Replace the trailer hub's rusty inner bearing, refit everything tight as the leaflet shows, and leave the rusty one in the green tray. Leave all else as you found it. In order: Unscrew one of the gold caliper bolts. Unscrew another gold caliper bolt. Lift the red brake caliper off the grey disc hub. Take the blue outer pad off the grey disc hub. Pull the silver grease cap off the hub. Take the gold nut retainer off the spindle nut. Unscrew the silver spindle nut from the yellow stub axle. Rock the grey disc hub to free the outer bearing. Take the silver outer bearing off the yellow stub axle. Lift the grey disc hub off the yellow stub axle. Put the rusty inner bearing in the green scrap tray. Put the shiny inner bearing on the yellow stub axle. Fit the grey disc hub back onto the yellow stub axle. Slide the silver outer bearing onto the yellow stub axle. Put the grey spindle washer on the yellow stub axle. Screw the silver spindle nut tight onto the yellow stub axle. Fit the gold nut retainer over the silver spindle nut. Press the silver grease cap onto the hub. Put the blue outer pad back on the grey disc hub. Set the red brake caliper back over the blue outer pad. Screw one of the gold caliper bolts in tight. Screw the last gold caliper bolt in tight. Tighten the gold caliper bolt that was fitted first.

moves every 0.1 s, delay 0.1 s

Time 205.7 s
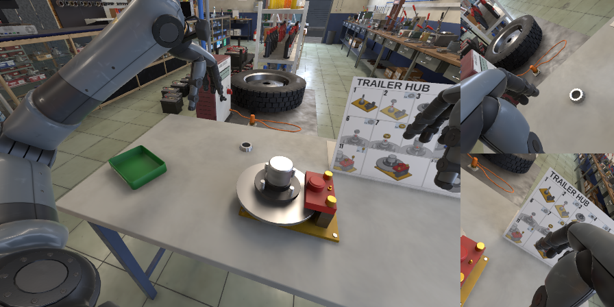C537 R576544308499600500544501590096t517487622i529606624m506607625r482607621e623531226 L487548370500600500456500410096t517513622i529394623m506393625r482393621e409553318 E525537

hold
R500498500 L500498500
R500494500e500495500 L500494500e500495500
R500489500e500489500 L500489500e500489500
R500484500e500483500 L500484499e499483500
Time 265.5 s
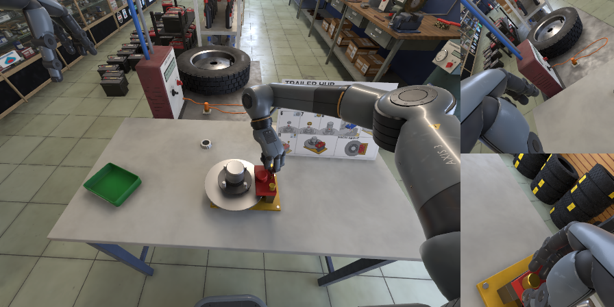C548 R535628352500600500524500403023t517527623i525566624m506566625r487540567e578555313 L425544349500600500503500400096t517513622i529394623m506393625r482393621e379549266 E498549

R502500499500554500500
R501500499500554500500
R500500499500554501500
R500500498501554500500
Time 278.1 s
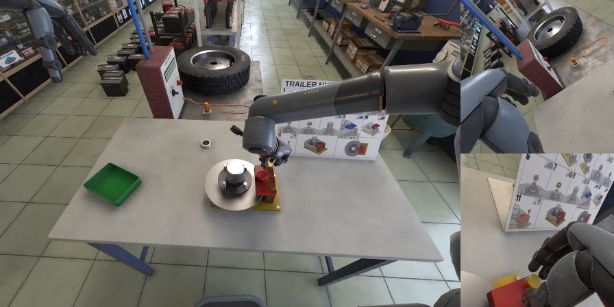C548 R535628353499600500590501543022t517527624i525566625m506566625r487540566e582537311 L424544349500600500503500400096t517513622i529394623m506393625r482393621e379549266 E498549

R499499501500555499500i500501500
R500500500499554499500
R501501500499554499500
R501501501500554500500
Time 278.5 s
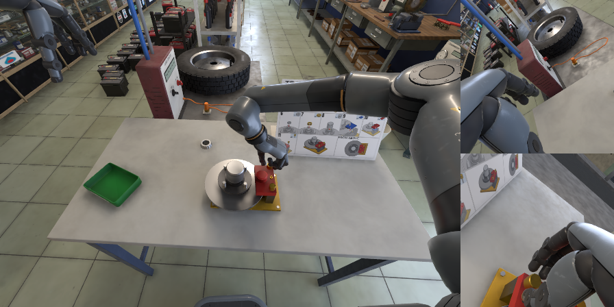C548 R535628353500600500593500462023t517527624i525567625m506566625r487540566e575547314 L424544349500600500503500400096t517513622i529394623m506393625r482393621e379549266 E498549

R501500501500554500500
R502500500499554500500
R502500499500553500500
R502500499500554500500
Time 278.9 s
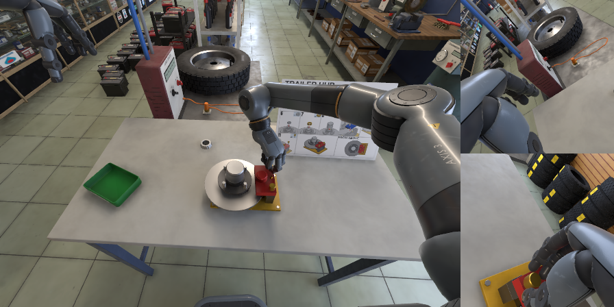C548 R535628353500600500535500406023t517527624i525567625m506566625r487540566e578556313 L424544349500600500503500400096t517513622i529394623m506393625r482393621e379549266 E498549

R502500500500554500500
R501500500500554500500
R501499499501554500500
R501499498501554500500
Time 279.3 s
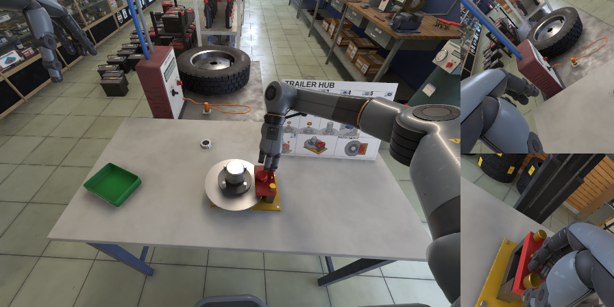C548 R535629353501600500455500411022t517527624i525567625m506566625r487540566e592560306 L424544349500600500503500400096t517513622i529394623m506393625r482393621e379549266 E498549

R500500498501554501500
R500501498501554501500
R500502498501554501500
R499503498501554501500
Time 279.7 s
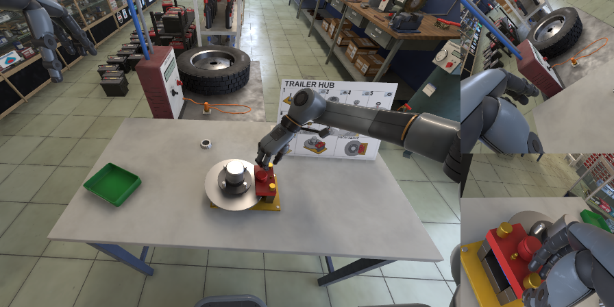C548 R536629352501600499404501472023t517527624i525567625m506566625r487540566e609558293 L424544349500600500503500400096t517513622i529394623m506393625r482393621e379549266 E498549

R499502498501546501500t500505500i500495500m500495500
R499500498501527501500
R499499499501510501500t500505500i499495500m500495500
R499501500t500505500i500500499m500499500
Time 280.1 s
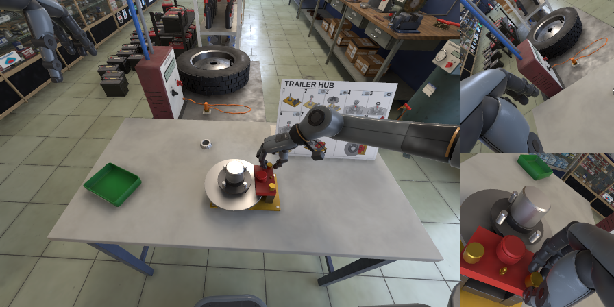C548 R536630352500600499404500527015t517531624i525563625m506563625r487540566e615553287 L424544349500600500503500400096t517513622i529394623m506393625r482393621e379549267 E498549

Rt501503499i500498499m500498499
Rt502513496i499493498m500494497r500500498
Rt503522491i499488497m500489495r500500497
R500500500501492500500t503525490i499487496m500488495r500500497
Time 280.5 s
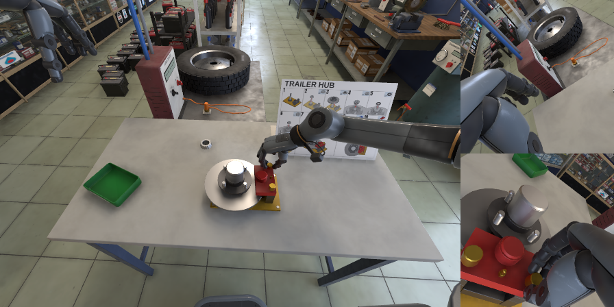C548 R535630352500600500404500528012t517533623i525562624m506561624r487540565e615553286 L424544349500600500503500400096t517513622i529394623m506393625r482393621e379549266 E498549

R500500501501471499500i499487496m500488495r500500497
R500500501500453499500t502523491i499488496m500489495r500500497e478515525
R500500501499446500500r500500497
R500500502500445500500t503524491i499487496r500500497
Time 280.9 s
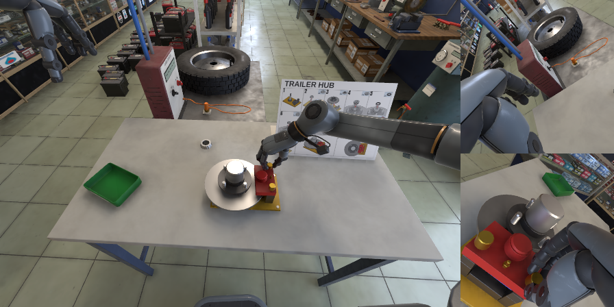C548 R536631352500600500402500478010t517534623i525561624m506560624r487540561e607559295 L424544349500600500503500400096t517513622i529394623m506393625r482393621e379549266 E498549

R500501502501445500500
R500501501501445499500t503524490i499487495r500501497
R499501501500445499500
R499501501500445499500
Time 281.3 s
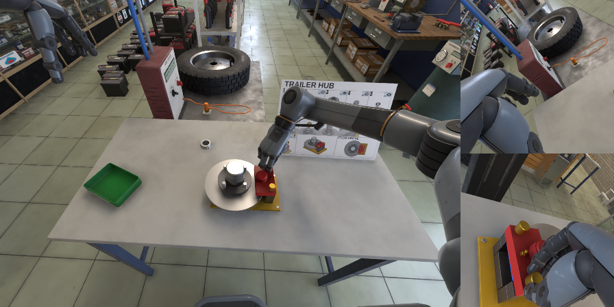C548 R536630352499600500450500413010t517534623i525561625m506560624r487541558e589561308 L424545349500600500503500400096t517513622i529394623m506393625r482393621e379549266 E498549

R499501501501445499500m500489495r500501499
R500501500501445499500
R500501500501445499500e477483509
R500501500501445499500
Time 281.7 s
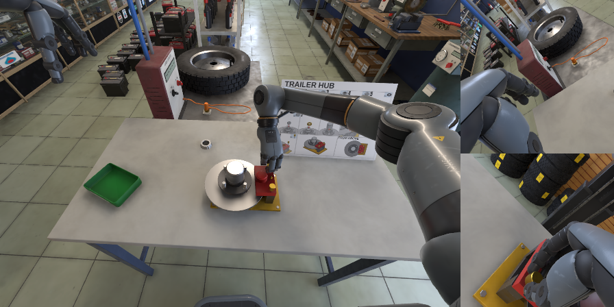C548 R535630353499600499530500405010t518534623i525562624m506560624r487542557e577556314 L424545349500600500503500400096t517513622i529394623m506393625r482393621e379549266 E498549

R500501500501445499500
R500501500501445500500t501523491r500501500
R500501500501445500500
R500501500501446500500
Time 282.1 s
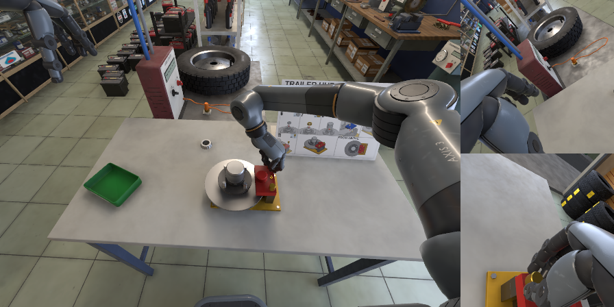C548 R535630353500600499591500458010t517534623i525562624m506560624r486543556e576547314 L424544349500600500503500400096t517513622i529394623m506393625r482393621e379549266 E498549

R500501500501446501500
R500501500501446501500
R500500500501446501500e521476488
R500500500500446501500
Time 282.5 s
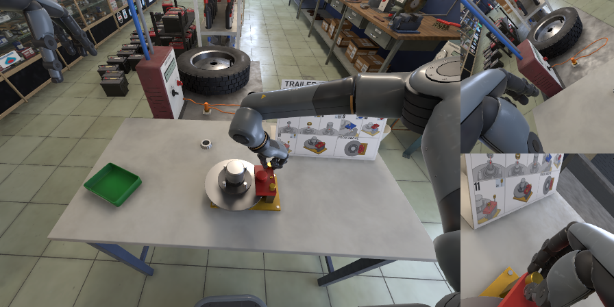C548 R535630353500600500592500538010t517534623i525561624m506560624r486543556e583537310 L424544349500600500503500400096t517513622i529394623m506393625r482393621e379549267 E498549

R500500500500446501500
R500500499501446501500
R500500499501446501500
R500500499500447501500e531489473
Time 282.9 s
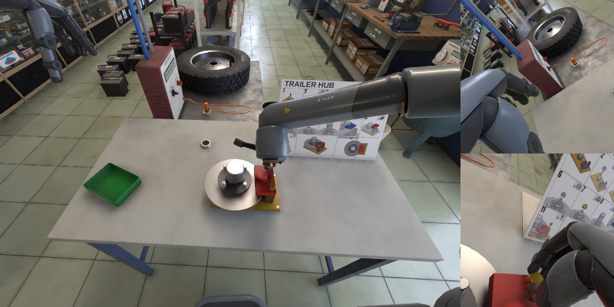C548 R535630353500600500534500594010t517534623i525561624m506560624r486543556e598531300 L424544349500600500503500400096t517513622i529394623m506393625r482393621e379549266 E498549

R500499499500451501500
R500500498500456501500t501519493i499490497m500491496e513489483
R500499499500471501500t500507498i500496499m500496499
R499499500500487501500t500499500i500501500m500500499
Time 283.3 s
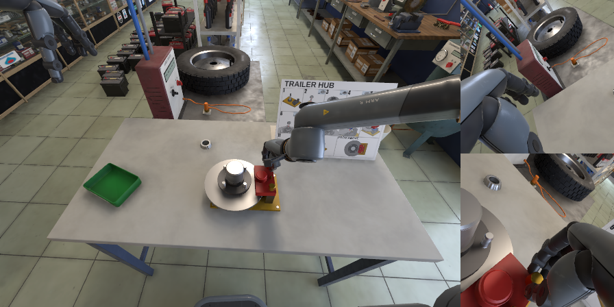C548 R536630352501600500465500594011t516534623i525562624m506561624r486543556e604526292 L424544349500600500503500400096t517513622i529394623m506393625r482393621e379549266 E498549

Rt500499500m500501500
Rt501499500i500502500m500502500
Rt501498500i500502500m500502500
Rt501497500i500504500m500503500
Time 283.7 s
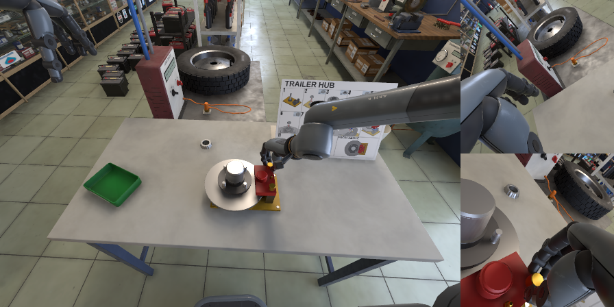C548 R536630353500600500459500591016t516531623i525564624m506563625r486543556e604526292 L424544349500600500503500400096t517513622i529394623m506393625r482393621e379549266 E498549

Rt500497500i500502500
R501500499500505500500t500497500i500500499m500502500r500500501
R501499499499525499500i500499500r500499505e501511504
R500497500499545499500i500501500r500497507
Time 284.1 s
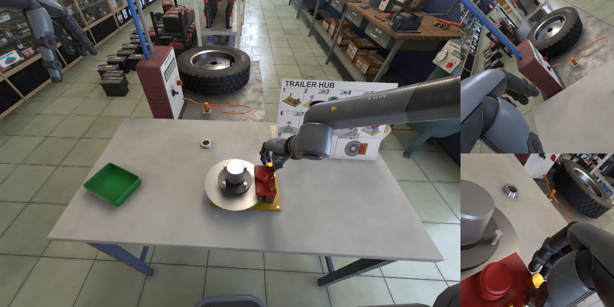C548 R536630352500600499467501594021t517528623i525565624m506566625r486543557e605528293 L424544349500600500503500400096t517513622i529394623m506393625r482393621e379549266 E498549

R499496502500553499500r500498507 L500500500
R498496502500554499500
R498498502500554498500r500500502e463509529
R500500502500555498500r500500501
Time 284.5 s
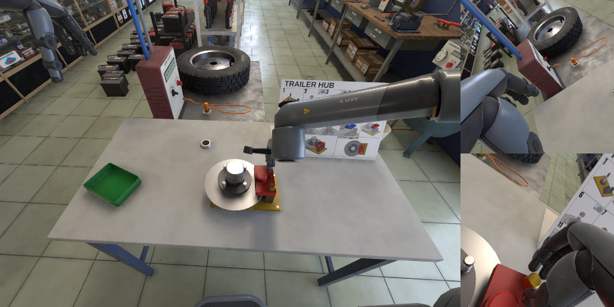C548 R535628353499600499544501590023t517527623i525567624m506566625r487541565e594533304 L425544349500600500503500400096t517513622i529394623m506393625r482393621e379549266 E498549

R500500501499555499500r500500501
R500501500499555499500r500500501e466515519
R500501501499555499500
R500500502499554499500
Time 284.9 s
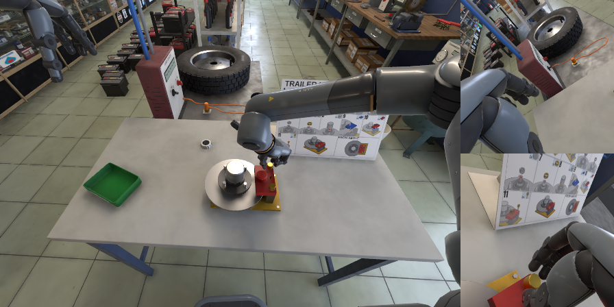C548 R535628353499600500596501529023t517527623i525567624m506566625r487541566e580539312 L425544349500600500503500400096t517513622i529394623m506393625r482393621e379549266 E498549

R501500501499554499500
R501500500499554499500
R501501500499554499500
R502501500500554500500
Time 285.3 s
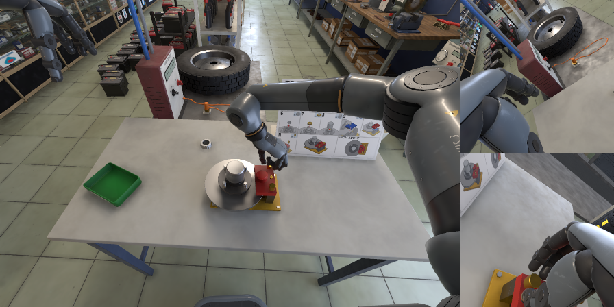C548 R535628353500600500586500449023t517527623i525567624m506566625r487541566e575549314 L425544349500600500503500400096t517513622i529394623m506393625r482393621e379549266 E498549

R502500500500554500500
R502500500500554500500
R501500500500554500500e519511493
R501500500500553500500
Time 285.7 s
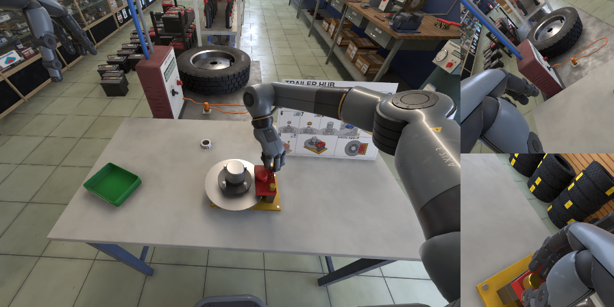C548 R535628352500600500521500402023t517527623i525567624m506566625r487541566e580557312 L425544349500600500503500400096t517513622i529394623m506393625r482393621e379549266 E498549

R501500499500554500500
R502500499500554500500
R502499499501554500500
R501499498501554501500
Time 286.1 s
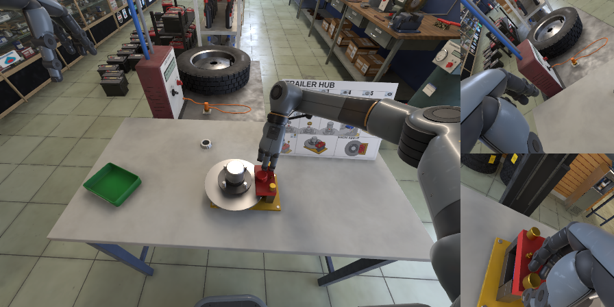C548 R536628353501600500443500418023t517527623i525567624m506566625r487541566e595559305 L424544349500600500503500400096t517513622i529394623m506393625r482393621e379549266 E498549

R500500498501554501500
R500502498501554501500
R499503498501554501500
R499502498501549501500t500503500i500498500m500497500
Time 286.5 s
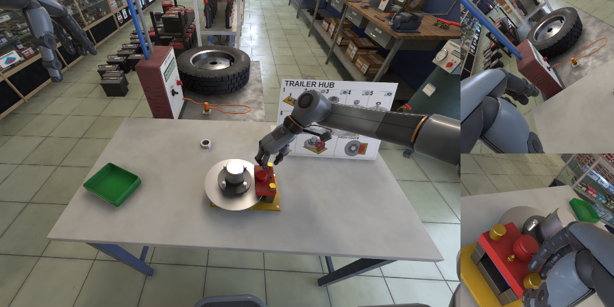C548 R536629352501600499401501487023t517527623i525567624m506566625r487541566e611556291 L424544349500600500503500400096t517513622i529394623m506393625r482393621e379549266 E498549

R499501498501530501500t500505500i500497500m500495500
R499500499501512501500i500497500m500495500
R499500500t500504500i500496500m500495500
R499500500501501500500t500504500i500496500m500500499
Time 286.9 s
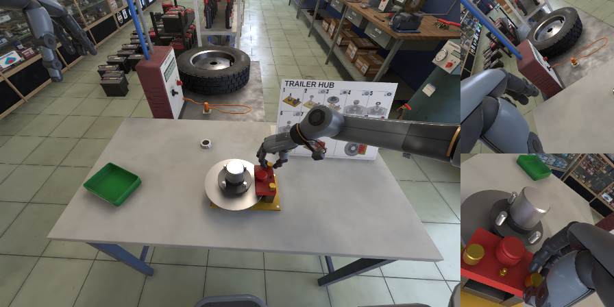C548 R536630352500600499403500525015t517531624i525564624m506562625r487541566e615553287 L425544349500600500503500400096t517513622i529394623m506393625r482393621e379549267 E498549

Rt500499500i500499500
Rt501510497i500497499m500495498r500500499
R500500500500494500500t502515495i500495498m500491497r500500497
R501501500500474500500t501513496m500493498
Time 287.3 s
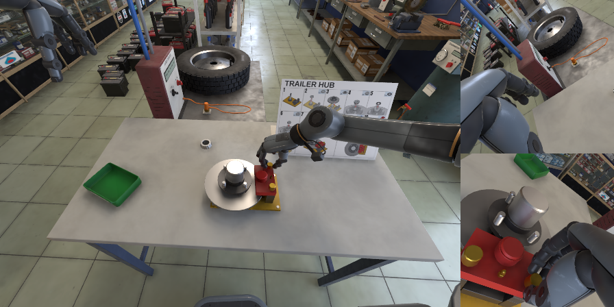C548 R536630352500600500403500525013t517532623i525562624m506561624r487541566e614553287 L425544349500600500503500400096t517513622i529394623m506393625r482393621e379549267 E498549

R501501501500455500500t501515495i500494498m500493497r500500497
R500501501500447500500t501516495i499493498m500491497r500500497
R500501501500446499500t501519493i499491497m500490496
R500501501500445499500t502521492i499490497m500489495r500500497
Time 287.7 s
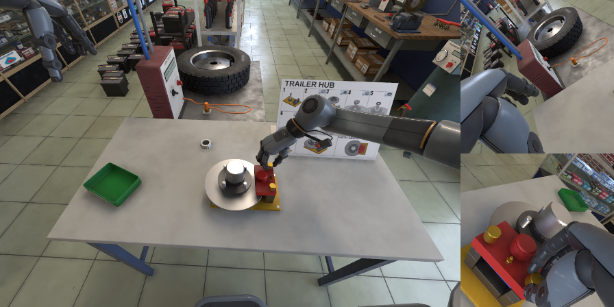C548 R536629352499600500408499460011t517534623i525562624m506560624r487541561e603560298 L425544349500600500503500400096t517513622i529394623m506393625r482393621e379549266 E498549

R500501501500445499500t502523491i499489497m500488495
R499502501500445499500r500501497
R499502501501445499500
R500502501501445499500i499490496r500501498
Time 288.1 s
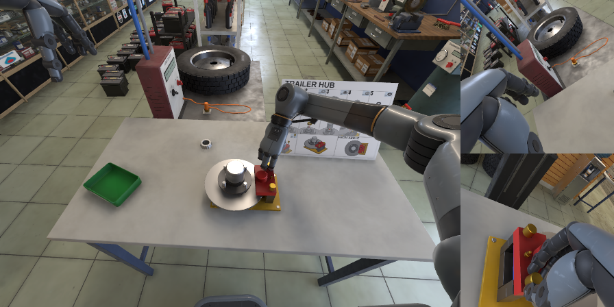C548 R535629352499600500468499405010t517534623i525561624m506560624r487541558e586560310 L425544349500600500503500400096t517513622i529394623m506393625r482393621e379549267 E498549

R500502501501446499500
R499502501501446499500
R499502500501445499500
R500502500501444499500
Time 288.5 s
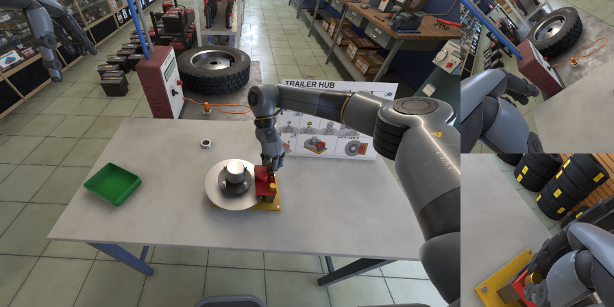C548 R535629353499600499547500412010t517534623i525562624m506560624r487542557e576555314 L425544349500600500503500400096t517513622i529394623m506393625r482393621e379549267 E498549

R499502500501445500500e496475501
R500502500501445500500
R500501500502445500500
R500501500501445500500
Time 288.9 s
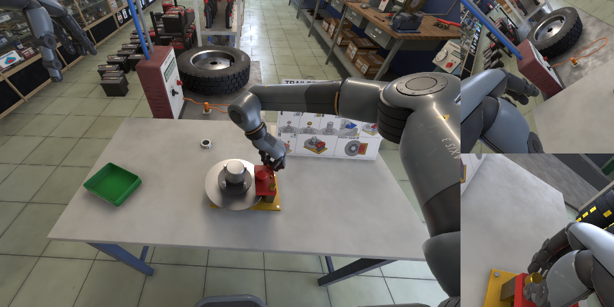C548 R535629353500600499597500476010t517534623i525561624m506560624r487542557e577544314 L425544349500600500503500400096t517513622i529394623m506393625r482393621e379549267 E498549

R500501500501445501500
R500501500501445501500
R500501499501445501500
R500501499500446501500
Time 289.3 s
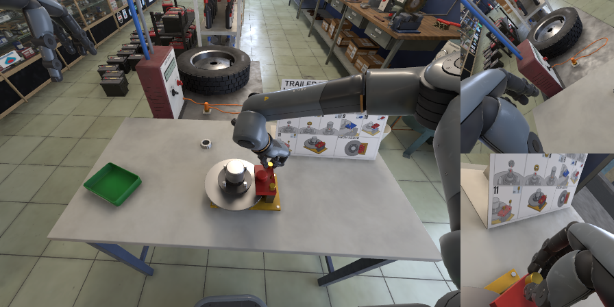C548 R535629353500600500583500556010t517534623i525561624m506560624r487542557e587535308 L425544349500600500503500400096t517513622i529394623m506393625r482393621e379549267 E498549

R500501499500446501500
R500501499501445501500e533487474
R501501499501447501500
R501500499500452501500t501522491m500487494r500501500
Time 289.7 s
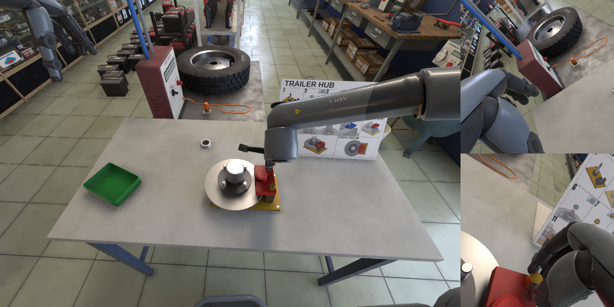C548 R535629353501600500515500599010t517534623i525561624m506560624r487542557e601530297 L424544349500600500503500400096t517513622i529394623m506393625r482393621e379549267 E498549

R500501498500456502500e515490482
R500500499500468502500
R500500500500486501500
R499500500500497501500
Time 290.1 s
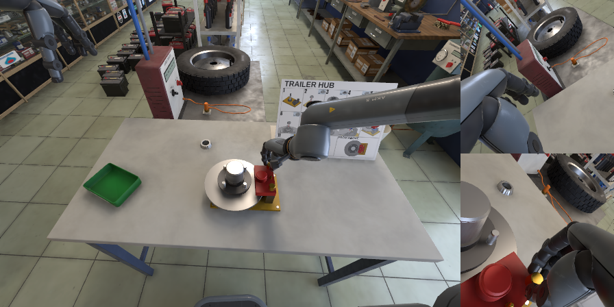C548 R536630352501600500460500592010t516534623i525561624m506561624r486543557e604527292 L424544349500600500503500400096t517513622i529394623m506393625r482393621e379549266 E498549

hold
hold
Rt502511497i500495499m500493497
Rt501500500i500500501m500499500
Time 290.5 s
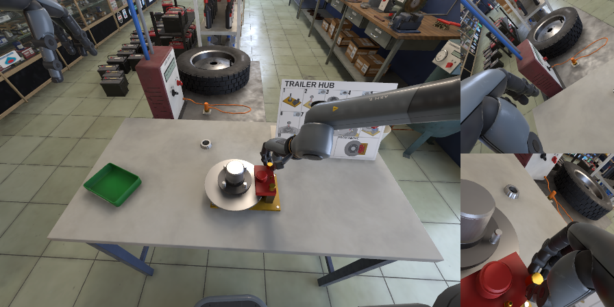C548 R536630352500600500459500591010t516534623i525561624m506561624r486543557e605527292 L424544349500600500503500400096t517513622i529394623m506393625r482393621e379549266 E498549

Rt500499500i500501500m500501500
Rt500499500i500502500m500502500
Rt500499499i500502499
Rt500498500i500503500m500502500
